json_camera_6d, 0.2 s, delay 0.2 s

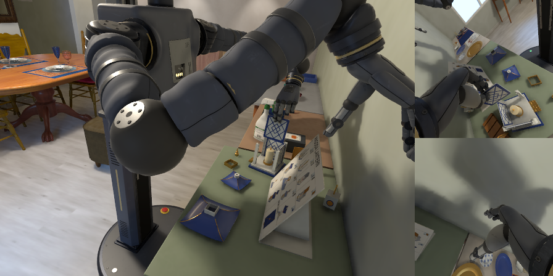R 264 1 401, -6 88 47, 91 24 -33, 96, tips 15 -12 123, 21 106 124, 4 106 125, -13 107 122, -28 104 102. L 275 -73 948, -8 90 43, 49 -34 81, 0, tips 16 -39 124, 24 -52 125, 7 -51 125, -10 -43 56, -22 -42 51. Base. Camera 607, 6 -88 -47
{"right": {"position": [0.264, 0.001, 0.401], "rotation": [0.400, -0.405, 0.822, 0.914, 0.238, -0.328], "gripper": 0.096, "thumb": [0.015, -0.012, 0.123], "index": [0.021, 0.106, 0.124], "middle": [0.004, 0.106, 0.125], "ring": [-0.013, 0.107, 0.122], "little": [-0.028, 0.104, 0.102]}, "left": {"position": [0.275, -0.073, 0.948], "rotation": [-0.869, -0.274, 0.412, 0.488, -0.337, 0.805], "gripper": 0.000, "thumb": [0.016, -0.039, 0.124], "index": [0.024, -0.052, 0.125], "middle": [0.007, -0.051, 0.125], "ring": [-0.010, -0.043, 0.056], "little": [-0.022, -0.042, 0.051]}, "base": [0.000, 0.000, 0.000]}

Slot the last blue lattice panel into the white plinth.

{"right": {"position": [0.264, 0.002, 0.401], "rotation": [0.400, -0.405, 0.822, 0.914, 0.238, -0.328], "gripper": 0.096, "thumb": [0.015, -0.012, 0.123], "index": [0.021, 0.106, 0.124], "middle": [0.004, 0.106, 0.125], "ring": [-0.013, 0.107, 0.122], "little": [-0.028, 0.104, 0.102]}, "left": {"position": [0.255, -0.056, 0.956], "rotation": [-0.842, -0.294, 0.452, 0.531, -0.310, 0.789], "gripper": 0.000, "thumb": [0.016, -0.054, 0.118], "index": [0.022, -0.045, 0.122], "middle": [0.006, -0.042, 0.121], "ring": [-0.010, -0.042, 0.056], "little": [-0.021, -0.041, 0.052]}, "base": [0.000, 0.000, 0.000]}
